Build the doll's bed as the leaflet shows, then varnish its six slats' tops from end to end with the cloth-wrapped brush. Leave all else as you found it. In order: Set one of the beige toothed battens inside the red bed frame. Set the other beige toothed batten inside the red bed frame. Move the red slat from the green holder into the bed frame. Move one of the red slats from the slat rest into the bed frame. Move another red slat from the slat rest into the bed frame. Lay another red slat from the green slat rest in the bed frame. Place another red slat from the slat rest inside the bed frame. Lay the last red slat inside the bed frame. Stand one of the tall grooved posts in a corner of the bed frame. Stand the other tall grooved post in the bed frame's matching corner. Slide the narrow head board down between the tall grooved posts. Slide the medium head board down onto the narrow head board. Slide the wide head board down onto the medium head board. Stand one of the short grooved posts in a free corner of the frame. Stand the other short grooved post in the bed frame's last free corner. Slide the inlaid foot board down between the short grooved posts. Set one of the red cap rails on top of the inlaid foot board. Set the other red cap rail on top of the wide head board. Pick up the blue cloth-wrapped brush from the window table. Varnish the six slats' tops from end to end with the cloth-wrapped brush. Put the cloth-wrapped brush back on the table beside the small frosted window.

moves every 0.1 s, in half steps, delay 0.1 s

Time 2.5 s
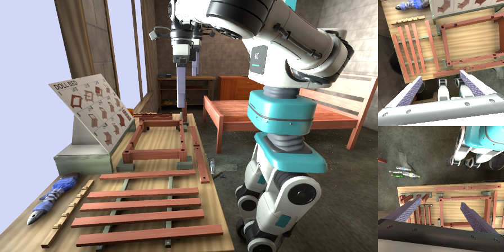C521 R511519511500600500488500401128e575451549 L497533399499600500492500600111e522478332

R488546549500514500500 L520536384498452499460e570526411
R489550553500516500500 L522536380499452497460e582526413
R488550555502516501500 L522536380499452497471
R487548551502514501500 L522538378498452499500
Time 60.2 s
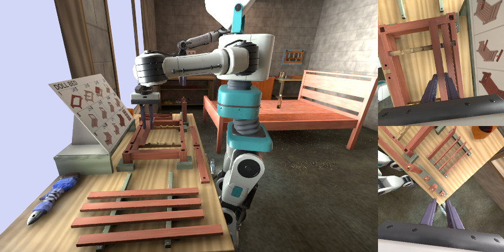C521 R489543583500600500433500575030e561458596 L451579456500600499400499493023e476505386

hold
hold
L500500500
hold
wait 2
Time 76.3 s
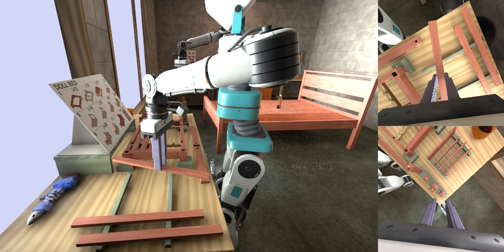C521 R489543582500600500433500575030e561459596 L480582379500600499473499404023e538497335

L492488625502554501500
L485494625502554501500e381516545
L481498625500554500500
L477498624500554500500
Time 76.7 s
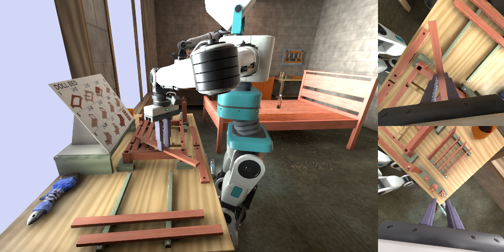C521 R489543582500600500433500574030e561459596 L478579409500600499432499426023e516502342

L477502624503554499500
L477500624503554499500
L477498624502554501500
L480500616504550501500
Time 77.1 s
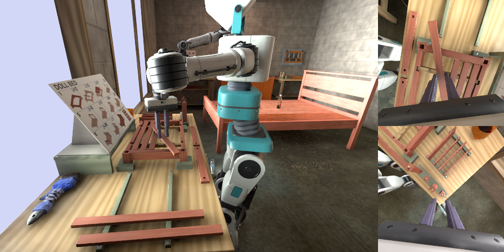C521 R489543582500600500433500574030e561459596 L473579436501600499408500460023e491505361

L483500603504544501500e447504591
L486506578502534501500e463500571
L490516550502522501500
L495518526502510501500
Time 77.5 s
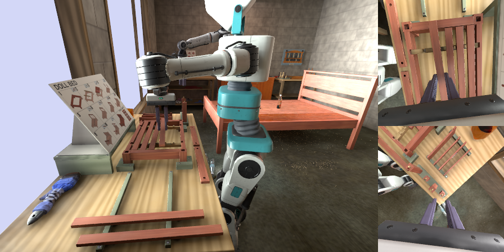C521 R489543583500600500433500574030e561459596 L470580455500600500401500487023e478506381

L498510510
hold
hold
hold
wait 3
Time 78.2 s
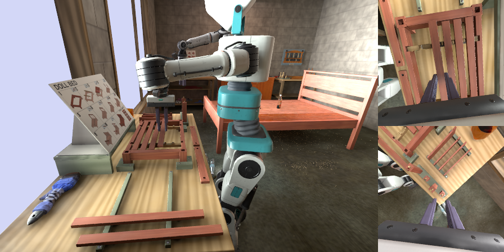C521 R489543582500600500433500575030e561459596 L469582458500600501400500492023e477508384

L498502493497502501500
L498506489494502500500
L499508491
L501510498
L500506504497500501500
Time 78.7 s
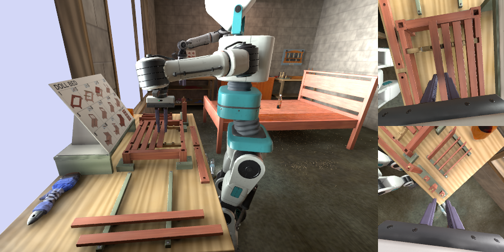C521 R489543582500600500433500575030e561459596 L469583457500600498400500492023e477508384

L498502510
L499504508502500501500
L499510502506500500500
hold
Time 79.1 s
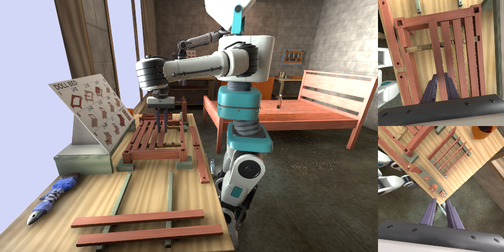C521 R489543583500600500433500575030e561459596 L469585458500600497400499493023e476508386

hold
hold
L502500501500500500510
L500500500500500500508
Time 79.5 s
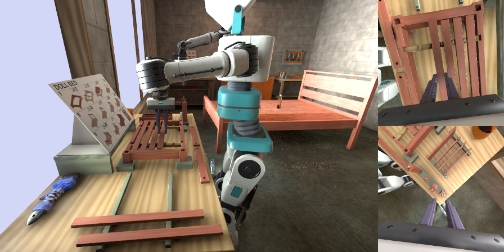C521 R489543583500600500433500575030e561459596 L469586458499600499400499493023e477509384

hold
L500500500
L501498498
L501482492500496500500
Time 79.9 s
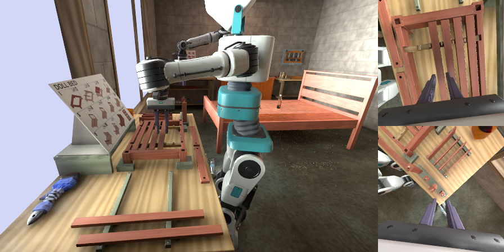C521 R489543583500600500433500575030e561459596 L469586458499600499400499493031e477509384

L501466479500492500500
L502472449500480500500
L503488418500466500500
L503498396501458498500
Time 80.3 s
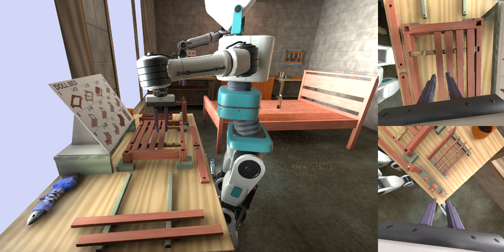C521 R489543583500600500433500575030e561459596 L469581452499600499401499485031e479507379

L504500386501456498500
L506500382500454500500
L504500382500452500500
L504502380498452499500
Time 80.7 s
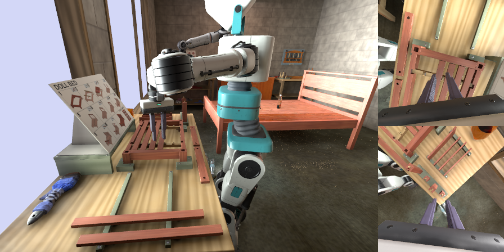C521 R489543582500600500433500575030e561459596 L470580425500600500414500449031e494505357

L504502380498454499500
L504500382500454500500
L504500382500452500500
L504500382498452499500
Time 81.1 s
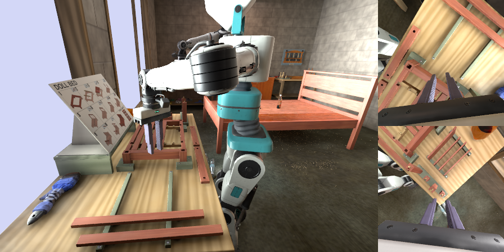C521 R489543582500600500433500575030e561459596 L471581399500600501438500422031e515502342

L504500382498454499500
L504500382498454499500
L504500382498454499500
L505502384500454500500e557492489
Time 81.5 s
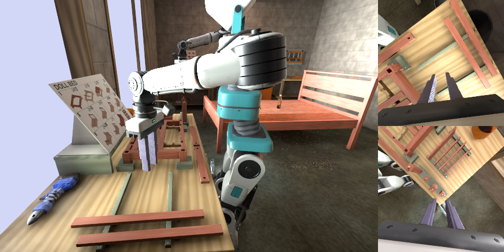C521 R489543582500600500433500575030e561459596 L472580373500600500469500405031e534499336

L504502388500454500500e548498492
L504500399497460501500
L504504416497466501500
L502512443498476499500
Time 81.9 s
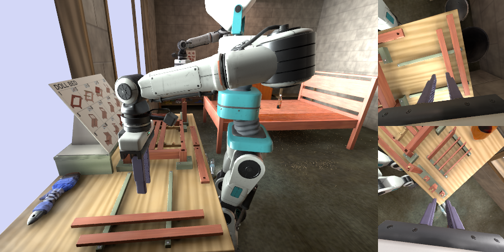C521 R489543582500600500433500574030e561459596 L473581350500600500501500400031e544497334

L500518466498488499500
L499514485
hold
L500500500500500500500
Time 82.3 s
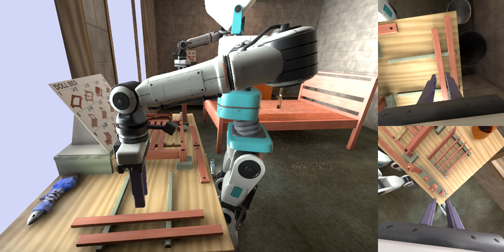C521 R489543582500600500433500574030e561459596 L473584343500600500510500400031e545497334

hold
hold
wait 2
L499520502
L500542500
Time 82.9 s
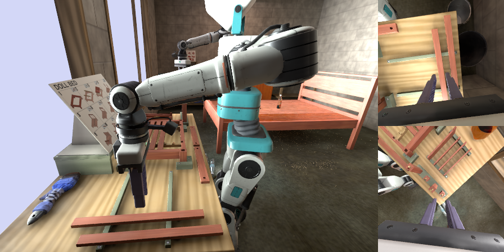C521 R489543582500600500433500575030e561459596 L473584343500600500510500400031e545497334

L501554498
L502554501
L500546500500498500500
L500534500
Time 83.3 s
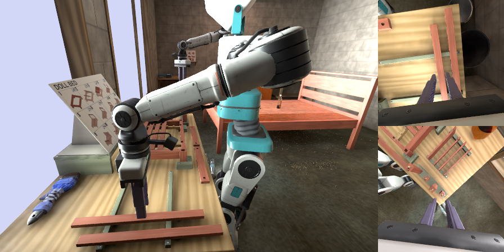C521 R489543582500600500433500574030e561459596 L473594343500600500510500400031e541497335

L500518500
hold
hold
L500500500500500500469
hold
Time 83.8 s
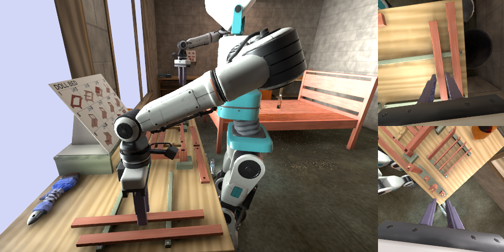C521 R489543582500600500433500574030e561459596 L473599343500600500511500401031e539498335

hold
hold
L499496502
L500478506500502500500
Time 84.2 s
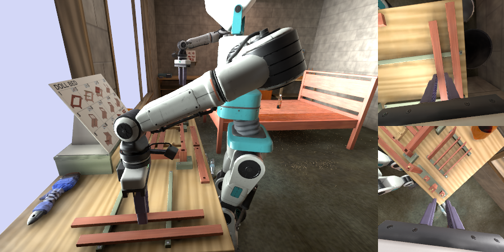C521 R489543582500600500433500575030e561459596 L473599343500600500511500401023e539498335

L499458515500506500500
L502448541500518500500
L504448574500530500500
L505454596500538500500
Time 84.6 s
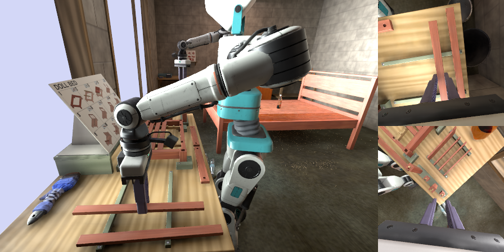C521 R489543582500600500433500575030e561459596 L473591348500600500504500400023e542497335

L504458608500542500500
L503466617501546498500
L504476621501546498500
L506486622501546498500
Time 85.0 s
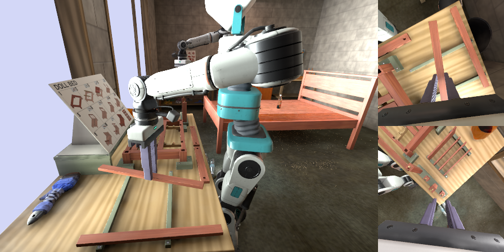C521 R489543582500600500433500575030e561459596 L474582371500600499472499404023e538498335

L506492622502548501500
L505496624502548501500e413514527
L505498624503548499500e399510541
L503498623501548498500
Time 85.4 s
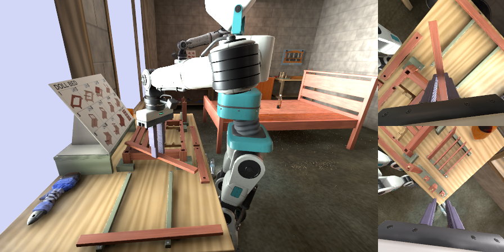C521 R489543582500600500433500574030e561459596 L475580397500600499440499420023e521501339

L504500621500548500500
L506500622502548501500
L506500622503548499500
L503500623503548499500e412506593
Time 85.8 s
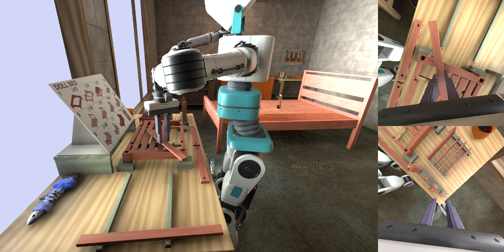C521 R489543583500600500433500575030e561459596 L476580421500600499418499443023e498504354

L504500619502546501500
L505500607502540501500
L505502589502534501500
L503512561502524501500
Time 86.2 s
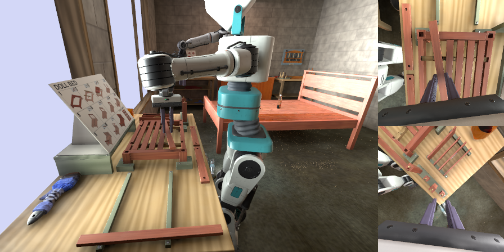C521 R489543583500600500433500575030e561459596 L477580447500600499403500475023e481506376

L502520535502514501500
L501514515
L500504504502502501500
hold
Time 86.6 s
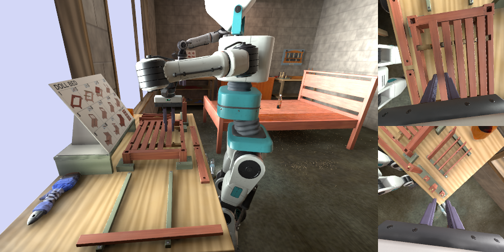C521 R489543582500600500433500574030e561459596 L478583459500600499400500491023e477508384

L500500500500500500500
hold
hold
hold
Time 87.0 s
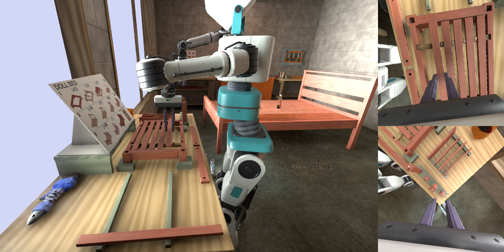C521 R489543582500600500433500575030e561459596 L478583459500600500400500492023e477508384

L500500494498500499500
L500502489494500498500
L501506492
L501508498
L500506504498500499500
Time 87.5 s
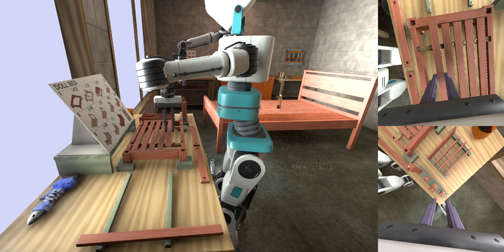C521 R489543582500600500433500575030e561459596 L478584458501600497400501491023e477508385

L499504508
L500506506502500501500
L499508502506500502500
L500506500
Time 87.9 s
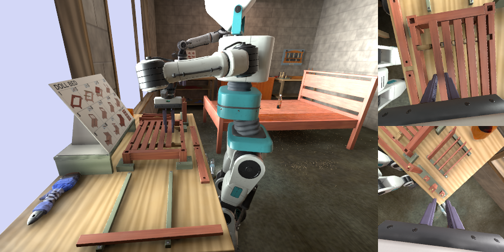C521 R489543583500600500433500575030e561459596 L478585459501600497400501491023e476509386

hold
hold
L500500500500500500510
L500500500500500500508
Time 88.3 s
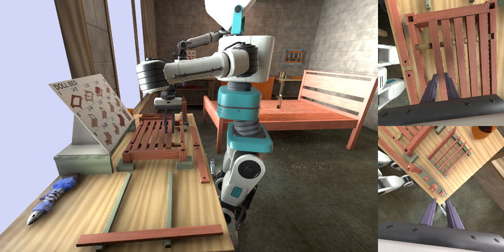C521 R489543583500600500433500575030e561459596 L478586459500600499400500491023e477510385

hold
hold
L501496498
L501480492500498500500
